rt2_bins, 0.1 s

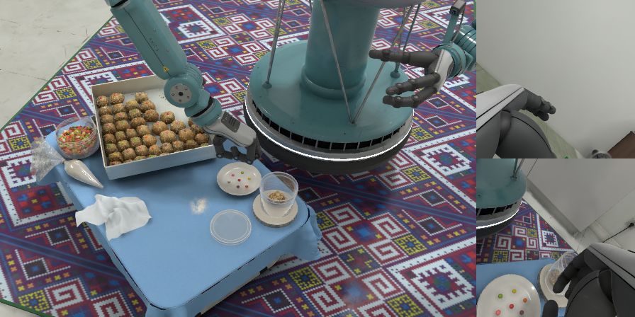R 400 -153 90, 0 0 -100, -1 100 0, 5, tips 18 31 107, 18 60 108, 6 43 74. L 371 97 358, 31 -95 2, -95 -31 -1, 96, tips 15 12 123, 21 -106 124, 4 -106 125. Camera 1102 39 851, -67 -18 -72, -28 96 2

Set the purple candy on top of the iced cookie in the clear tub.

0 127 128 122 128 128 129 251 128 126 130 126 134 131 128 128 130 128 128 128 128 128 128 0 128 128 128 128 128 128 128 128 128
